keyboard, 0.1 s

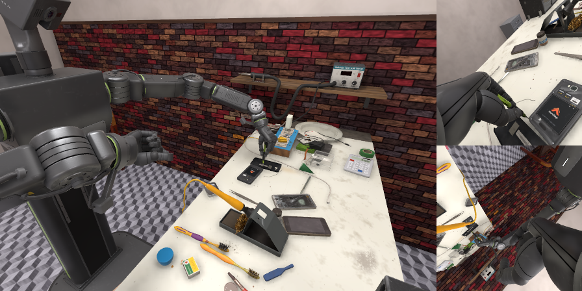R -102 242 406, 89 24 40, -46 29 84, 16, tips 14 20 91, 14 59 92, 5 37 62, -8 34 56, -18 33 50. L 198 476 797, -8 99 -13, -64 5 76, 0, tips 16 -29 104, 14 -46 106, 5 -38 53, -8 -34 48, -17 -32 45. Camera 558, 0 48 88, 100 0 0

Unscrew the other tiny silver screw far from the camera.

R> x1 L> f1 s1 e1
